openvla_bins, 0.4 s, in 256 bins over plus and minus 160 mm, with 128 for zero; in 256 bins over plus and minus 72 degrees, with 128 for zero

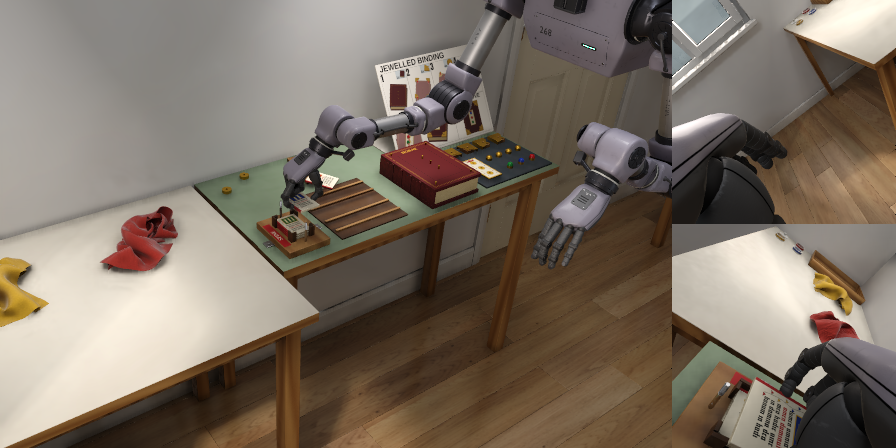R -87 -53 1782, -3 83 56, -87 25 -42, 34, tips 14 13 115, 24 80 116, 5 45 63, -12 42 56, -28 39 51. L 450 47 1416, -4 83 55, 81 -29 50, 96, tips 15 12 123, 26 -105 124, 5 -106 125, -16 -106 122, -40 -102 103. Base. Camera 1039, 4 -83 -55

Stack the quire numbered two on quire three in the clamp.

115 148 131 127 128 128 49 128 128 128 128 128 128 128 128 128 128 128 128 128 128 128 128 128 128 128 128 128 255 128 128 128 128 128 128 128 128 128 128 128 128 128 128 128 128 128 128
